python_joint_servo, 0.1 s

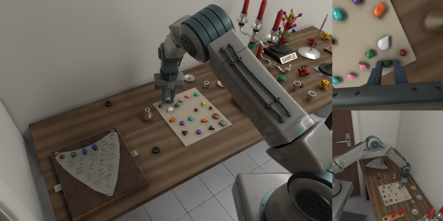R joints 50 60 -22 79 27 46 4, 333 -544 22, 1 0 -100, 100 9 1, 23. Torso joints 517. Base. Camera 381 229 746, -4 -70 -71, -100 3 2
arm.servo_j([0.877, 1.053, -0.382, 1.379, 0.478, 0.799, 0.062])
arm.gripper.move(0.023)
torso.move(0.517)
base.move(0.000, 0.000, 0.000)

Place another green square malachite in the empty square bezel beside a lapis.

arm.gripper.move(0.004)
